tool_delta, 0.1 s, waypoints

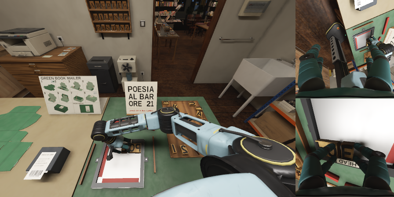R -137 615 212, 32 95 0, -95 32 -1, 43, tips 19 -30 131, 19 29 131, -19 29 131, -19 -29 131. L -471 305 -89, 36 92 16, 28 -27 92, 112, tips 19 66 131, 19 -66 131, -19 -66 131, -19 66 131. Base. Camera 654, 0 70 72, 100 0 0

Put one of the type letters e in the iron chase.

R500487504499500500501t500500500i500500500m500500500r500500500 L500500500500500501500 B501500500
